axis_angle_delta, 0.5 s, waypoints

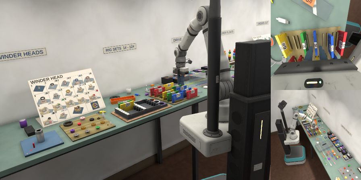R 485 16 83, 0 1 -100, -95 -30 0, 21. Base. Camera -875 728 509, 93 -25 -28, -29 -95 -8

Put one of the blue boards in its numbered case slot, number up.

position: 0.2 -0.5 -0.5; rotation: -0.96 -0.28 -0.02 0.4
